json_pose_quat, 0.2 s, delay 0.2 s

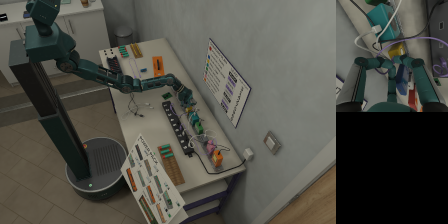R 725 -199 101, 33 -3 -94, -58 78 -23, 4, tips 0 -7 135, 11 6 151, -9 5 137. Base. Camera 221 -1145 1298, 22 60 -77, 94 -34 1
{"arm": {"position": [0.725, -0.199, 0.101], "rotation": [0.155, -0.320, 0.932, -0.070], "gripper": 0.004, "thumb": [0.000, -0.007, 0.135], "index": [0.011, 0.006, 0.151], "middle": [-0.009, 0.005, 0.137]}, "base": [0.000, 0.000, 0.000]}

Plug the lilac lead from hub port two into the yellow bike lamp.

{"arm": {"position": [0.725, -0.199, 0.095], "rotation": [0.154, -0.319, 0.932, -0.070], "gripper": 0.000, "thumb": [0.000, 0.004, 0.127], "index": [0.011, 0.006, 0.153], "middle": [0.007, -0.004, 0.123]}}
